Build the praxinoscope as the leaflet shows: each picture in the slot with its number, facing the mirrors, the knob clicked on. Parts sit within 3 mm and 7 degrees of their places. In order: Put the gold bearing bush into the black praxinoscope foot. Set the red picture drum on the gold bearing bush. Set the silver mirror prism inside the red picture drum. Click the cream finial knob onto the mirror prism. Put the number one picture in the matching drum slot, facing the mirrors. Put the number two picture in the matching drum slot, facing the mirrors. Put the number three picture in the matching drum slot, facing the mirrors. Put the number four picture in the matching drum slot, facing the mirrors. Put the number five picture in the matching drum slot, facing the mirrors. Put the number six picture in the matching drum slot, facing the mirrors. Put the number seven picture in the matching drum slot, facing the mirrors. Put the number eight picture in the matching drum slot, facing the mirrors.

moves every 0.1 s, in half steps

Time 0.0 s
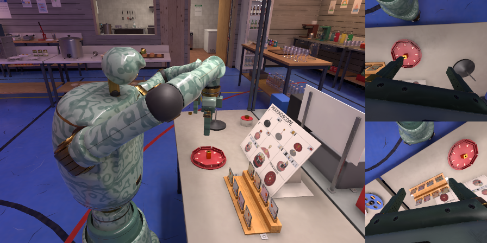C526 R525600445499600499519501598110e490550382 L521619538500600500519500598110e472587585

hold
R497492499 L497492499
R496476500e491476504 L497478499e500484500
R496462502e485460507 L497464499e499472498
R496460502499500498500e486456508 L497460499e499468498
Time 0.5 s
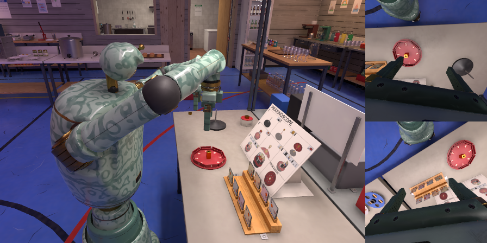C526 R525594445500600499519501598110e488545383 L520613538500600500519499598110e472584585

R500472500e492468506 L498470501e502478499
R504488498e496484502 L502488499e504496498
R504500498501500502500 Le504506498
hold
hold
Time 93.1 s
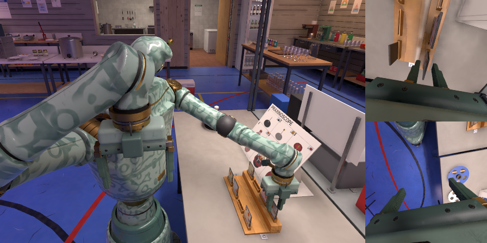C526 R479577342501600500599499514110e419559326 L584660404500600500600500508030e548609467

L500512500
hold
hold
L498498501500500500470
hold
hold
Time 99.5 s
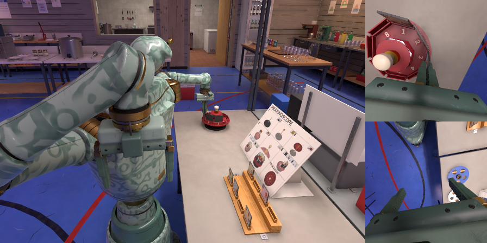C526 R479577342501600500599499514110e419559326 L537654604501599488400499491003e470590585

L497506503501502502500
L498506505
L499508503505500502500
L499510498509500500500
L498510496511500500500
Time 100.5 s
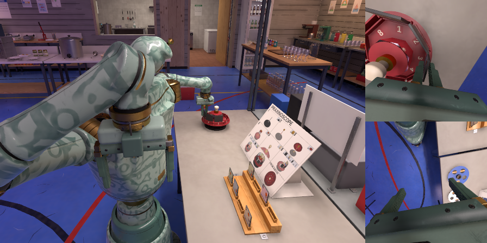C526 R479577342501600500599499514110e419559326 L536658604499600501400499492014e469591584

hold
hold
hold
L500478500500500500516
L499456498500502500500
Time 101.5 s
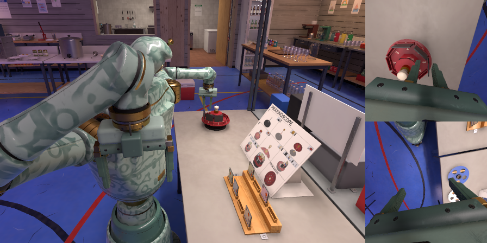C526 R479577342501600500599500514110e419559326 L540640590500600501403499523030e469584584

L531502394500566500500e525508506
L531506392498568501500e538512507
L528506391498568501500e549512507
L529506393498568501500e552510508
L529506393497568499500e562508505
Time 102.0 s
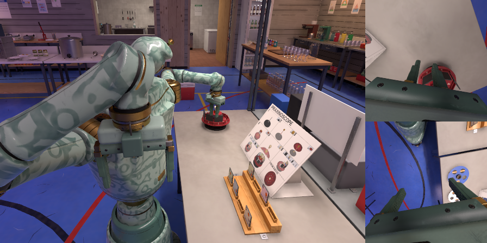C526 R479577342501600500599499514110e419559326 L549642562500600502434499576030e479586586

L526506392498568501500e570508504
L524506391498568501500e581506499
L520506393498568501500e583502496
L517506392497568499500e589500489
L515506391497568499500e599498477
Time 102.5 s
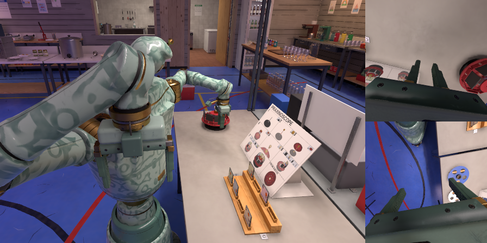C526 R479577343501600500599500514110e419559326 L554644533500600501492499600030e501587585

L515506391498568501500
L513506391500568500500
L508506391497568499500
L506504390497566499500
L504504391498566501500
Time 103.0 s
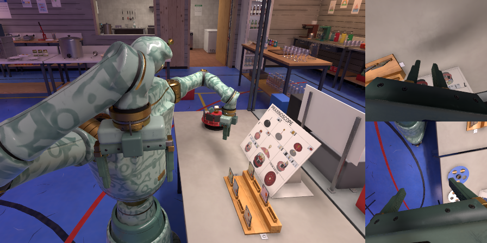C526 R479577343501600500599500514110e419559326 L557645503500600501553499585030e530585573

L503506389498568501500e598494419
L501506390497568499500e588494413
L501506390497566499500
L500506388497566499500
L500506393497566499500
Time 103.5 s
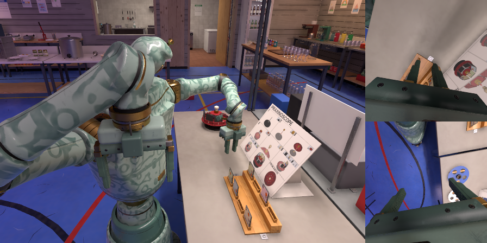C526 R479577342501600500599500514110e419559326 L557647473500600500593500537030e553585548

L501512399498562501500
L501530425498546501500
L501544453497528499500
L501542478499514498500
L501530493
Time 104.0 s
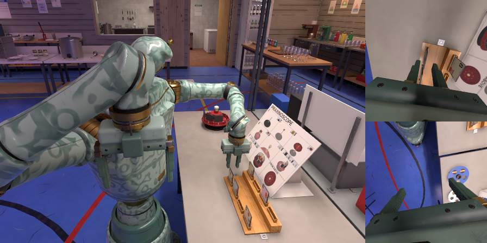C526 R479577342501600500599500514110e419559326 L557656459500600501600500507030e561591530

L500516500
hold
hold
hold
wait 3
L499514498
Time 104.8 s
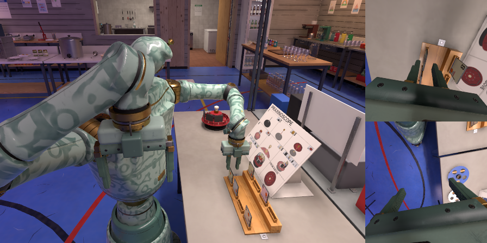C526 R479577342501600500599499514110e419559326 L557657459500600500600500507030e561592530

L497530499
L497538497498498501500
L497540497
L497532499499498498500
L497522499
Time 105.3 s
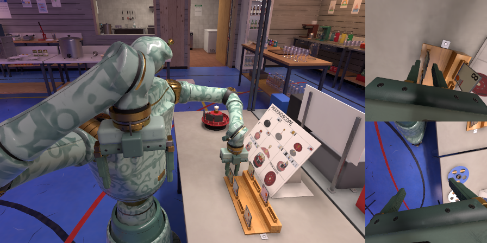C526 R479577342501600500599499514110e419559326 L557666458500600500600500508030e560598529

L498510501
L498504501
hold
L500498500500500500470
L500498500
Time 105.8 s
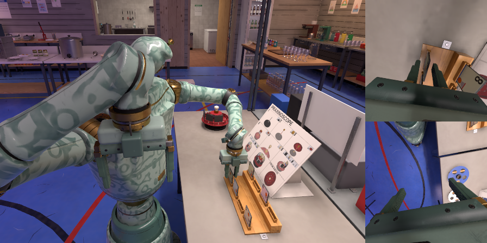C526 R479577342501600500599499514110e419559326 L556668458500600500600500508025e560599529

hold
hold
hold
hold
L498480501
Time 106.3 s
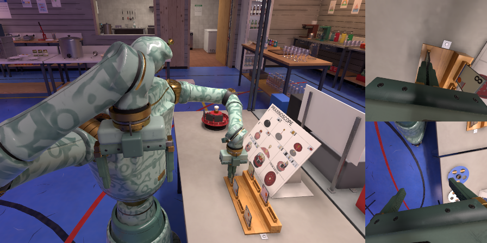C526 R479577342501600500599500514110e419559326 L557668458500600500600500508003e560599529

L499456503
L499430507500498500500
L498414516501492502500
L499420551503480501500
L499436586503466501500
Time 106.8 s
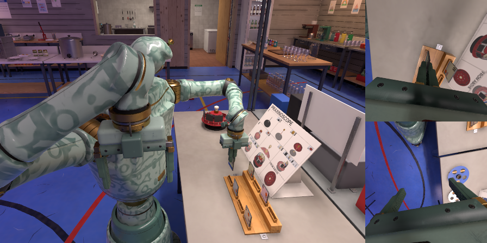C526 R479577342501600500599499514110e419559326 L556649466501600500598499519003e559588535

L495458612503454503500
L496474624505448502500
L496482629505446502500
L494484630505446502500
L494484630503446503500
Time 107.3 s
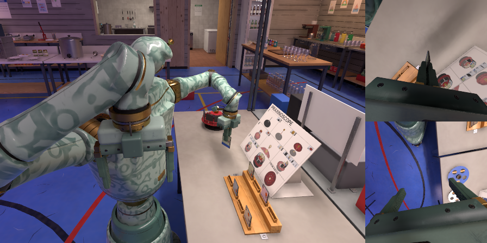C526 R479577342501600500599499514110e419559326 L555642499499600502578500562003e540584565

L494482630503446503500
L493482630504446505500
L492482629504446505500
L492482629503446503500
L490482629503446503500e399514528
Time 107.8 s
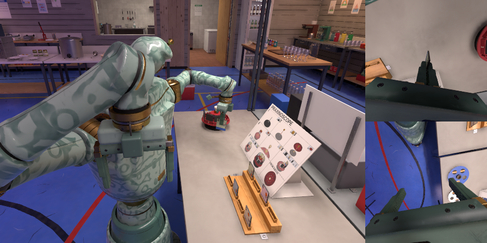C526 R479577342501600500599499514110e419559326 L554637533495600501539501592003e509586583

L487482628504446505500e406512520
L486484627504448505500e418506513
L485484629504448505500e424498507
L484482630502446504500e434494503
L483482628502446504500e450492500
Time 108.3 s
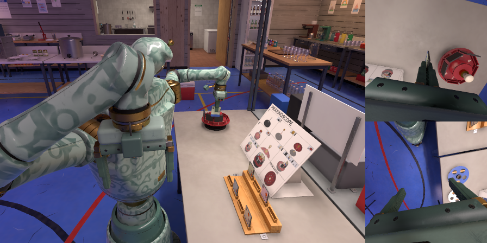C526 R479577342501600500599499514110e419559326 L550632567492600498490501600003e487588586

L482482626502446504500e461490500
L480482627502446504500e473486499
L480482627502446504500e487486499
L480482627502446504500e496488500
L482486626503446503500e509488500
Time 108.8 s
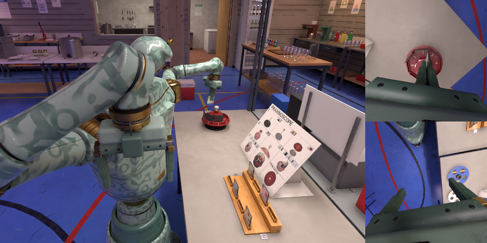C526 R479577342501600500599499514110e419559326 L545628600490599493444500583003e481585586

L481502620503450503500e518496501
L484524606501456502500e527512501
L489558568501472502500e520530500
L494584531503488501500e505544498
L499582512
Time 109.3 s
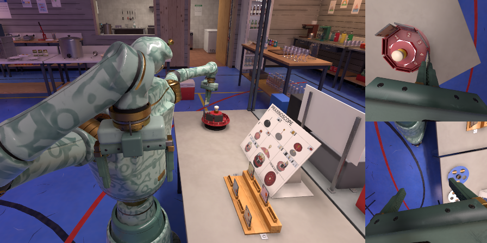C526 R479577343501600500599499514110e419559326 L542641619490599490424499565003e486589586

L500568504
L498548501
L498530501
L498514501
hold
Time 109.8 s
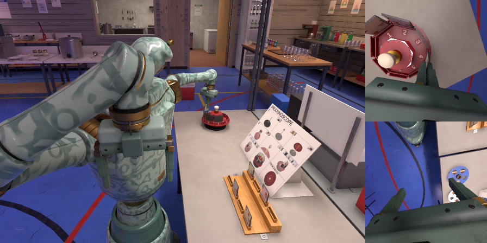C526 R479577342501600500599499514110e419559326 L542651619491599491424499565003e486594586

hold
L500498500
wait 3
L500500500
L500504500
L500508500502500499500
L500510500
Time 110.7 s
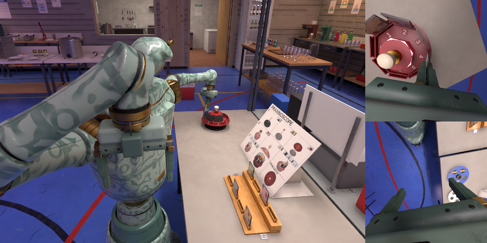C526 R479577342501600500599499514110e419559326 L542652619491599491424499565003e486594586

L498510501
L498510501
L499508503
L502506505
L502506504502500499500e503512497
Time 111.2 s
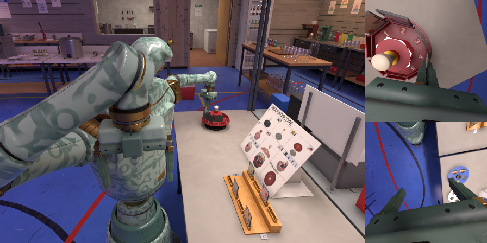C526 R479577342501600500599499514110e419559326 L542654619491599491424499565003e486595586

L500508500505500496500e491514500
L497510499506500493500e479510498
L497508499508502494500e477510497
L497508499508502494500e473514494
L497510497508500494500
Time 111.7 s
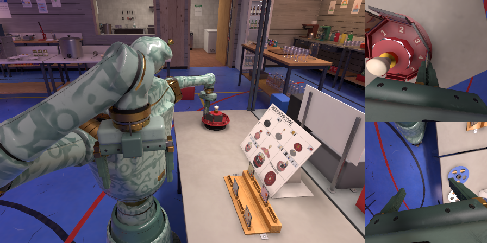C526 R479577342501600500599500514110e419559326 L542657619496600497425499566003e482599585

L497510497507500492511
hold
L499502498502500499500
hold
hold
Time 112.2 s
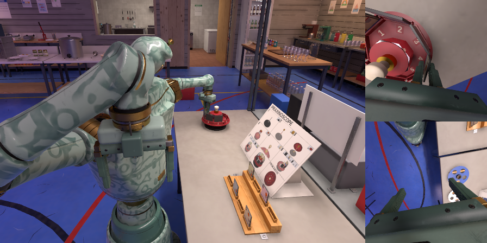C526 R479577342501600500599500514110e419559326 L542658619499600501424498566014e478600584

hold
hold
hold
L500478500500500500516
L500454500
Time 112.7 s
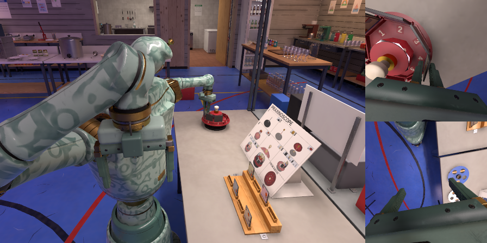C526 R479577343501600500599500514110e419559326 L542657619499600501424499565030e478600585

L499428494500502500500
L501414482500506500500e493466503
L507426447500516500500e486470502
L513452407498528501500e485478500
L515480382498536501500e487488499
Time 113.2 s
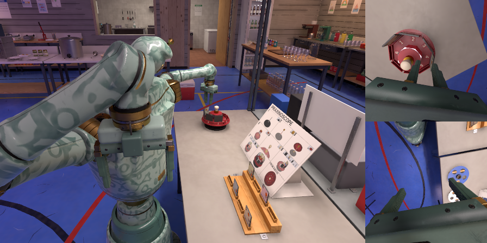C526 R479577343501600500599499514110e419559326 L543639608500600502433498574030e475591585

L517498372498540501500e493500499
L517506367498542501500e503496501
L517508366498542501500e519496503
L518506365496542502500e533498505
L517508367496542502500e548498505
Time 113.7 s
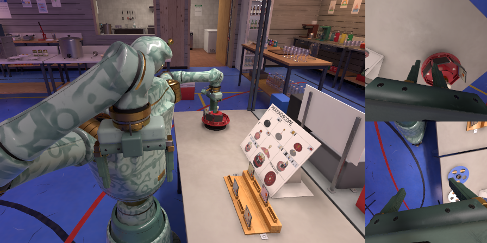C526 R479577342501600500599500514110e419559326 L548639573500600502465498594030e478591586

L517508366497542499500e556494503
L515506366497542499500e572494500
L515506366496542502500e589492498
L515506366496542502500e603488491
L513508367498542501500e616488479
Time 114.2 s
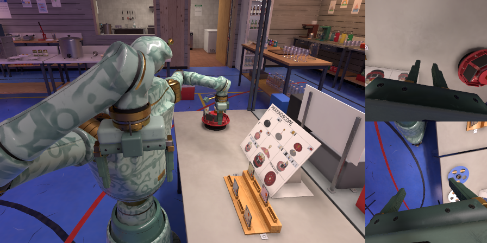C526 R479577343501600500599500514110e419559326 L552641537500600501503499600030e499588585

L515506366497542499500
L514506365498542501500
L513504367498542501500
L510504366497542499500e628484419
L510506366497540499500e620484405
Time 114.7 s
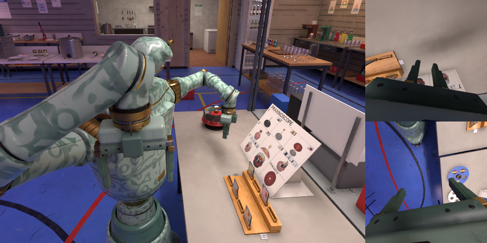C526 R479577342501600500599500514110e419559326 L556643502500600501541499591030e534584570

L508506367497542499500
L508506367498542501500
L508504365497542499500
L508504365497542499500
L508506365497542499500
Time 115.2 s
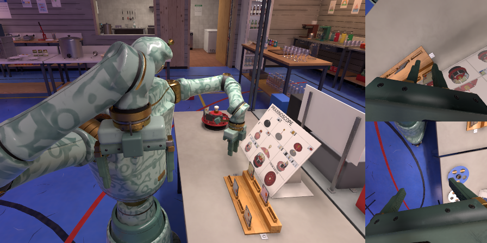C526 R479577342501600500599500514110e419559326 L558644466500600501572499569030e558583537

L506506366497542499500
L506506366497542499500
L506504366497542499500
L507504368497540499500
L507506368497540499500
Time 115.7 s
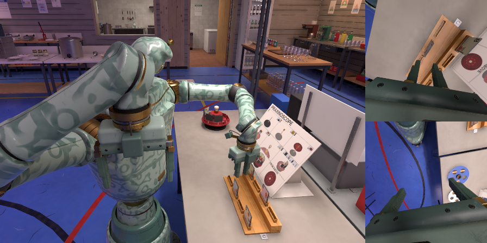C526 R479577342501600500599500514110e419559326 L560646430500600501593500537030e564586501

L506508370497540499500
L505512379497538497500
L504528411497528497500
L503542444497518497500
L503540472
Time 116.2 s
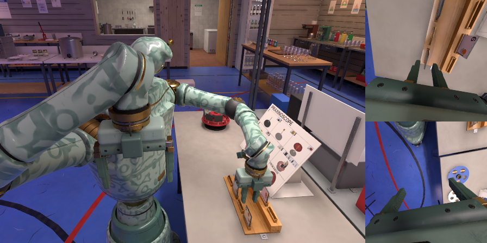C526 R479577342501600500599499514110e419559326 L561653404499600501600501509030e556593475

L502530490
L502516499
hold
hold
hold
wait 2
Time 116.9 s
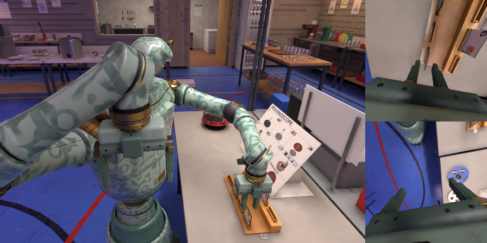C526 R479577342501600500599499514110e419559326 L561657402500600500600500508030e556596474

L500500500500502500500
hold
L498498501500500500500
L498498501
L500502500
L500516500
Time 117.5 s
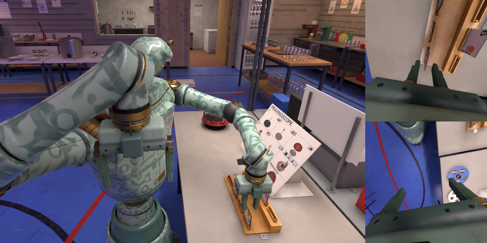C526 R479577342501600500599499514110e419559326 L561657402500600500600500507030e556596474

L500530500
L502540499
L502542499500498500500
L500534500
L500522500
